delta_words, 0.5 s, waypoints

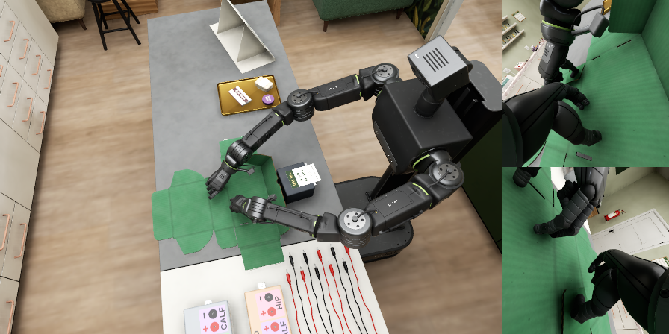R -194 1139 553, -44 90 -1, -45 -23 -86, 28, tips 13 12 90, 13 68 91, 5 37 62, -8 34 56, -18 33 50. L -81 1141 479, -1 100 0, 73 0 -68, 49, tips 13 -9 105, 20 -70 105, 5 -70 105, -8 -34 55, -17 -33 50. Base. Camera 1156, -4 86 50, 100 4 0

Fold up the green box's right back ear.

R left 2 up 36 away 23 tipright 1 open 1t501499500i500500500m500500500r500500500l500499499 L right 1 down 17 near 2 tipaway 0 close 15t501496500i500501500m500498501r500500499l500500500 B500500500
